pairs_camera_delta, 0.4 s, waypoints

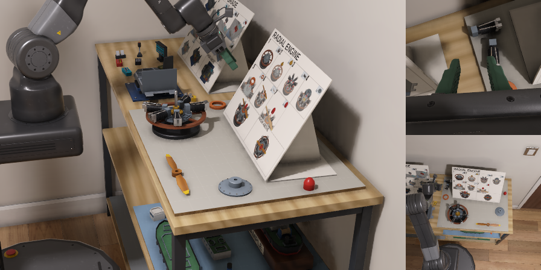R 94 -228 2049, 58 70 42, 6 47 -88, 38. Base. Camera 836, 1 -90 -44

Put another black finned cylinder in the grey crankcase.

position x=+21 y=+55 z=-14 rotation rx=-1.6 ry=+2.8 rz=-2.2 | base forward=-1 left=-1 turn_left=+0.0
